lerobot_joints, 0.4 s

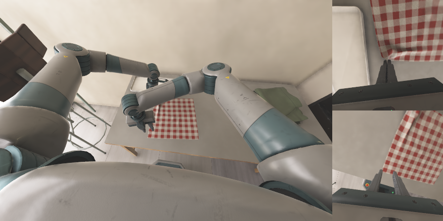R joints 77 -10 -105 105 76 -88 103, 356 149 84, 3 -11 -99, 26 -96 12, 38. L joints 82 28 -113 90 81 -67 -15, 618 172 26, -1 5 -100, -99 -17 0, 2. Torso joints 696. Base. Head 8 58. Camera 124 12 697, 52 7 -85, 14 -99 0
{"right_j1.pos": 76.9, "right_j2.pos": -10.5, "right_j3.pos": -104.7, "right_j4.pos": 104.9, "right_j5.pos": 75.6, "right_j6.pos": -88.3, "right_j7.pos": 102.8, "right_grip.pos": 30, "left_j1.pos": 82.5, "left_j2.pos": 28.2, "left_j3.pos": -112.5, "left_j4.pos": 89.8, "left_j5.pos": 81.4, "left_j6.pos": -67.0, "left_j7.pos": -15.0, "left_grip.pos": 2, "t1.pos": 696.2, "forward.pos": 0.0, "left.pos": 0.0, "turn_left.pos": 0.0, "pan.pos": 8.0, "tilt.pos": 58.0}

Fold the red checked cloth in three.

{"right_j1.pos": 81.4, "right_j2.pos": -0.1, "right_j3.pos": -104.1, "right_j4.pos": 109.6, "right_j5.pos": 76.5, "right_j6.pos": -83.9, "right_j7.pos": 83.2, "right_grip.pos": 30, "left_j1.pos": 82.6, "left_j2.pos": 28.3, "left_j3.pos": -112.5, "left_j4.pos": 89.9, "left_j5.pos": 81.4, "left_j6.pos": -67.0, "left_j7.pos": -15.0, "left_grip.pos": 1, "t1.pos": 695.4, "forward.pos": 0.0, "left.pos": -0.2, "turn_left.pos": 0.0, "pan.pos": 8.0, "tilt.pos": 58.0}
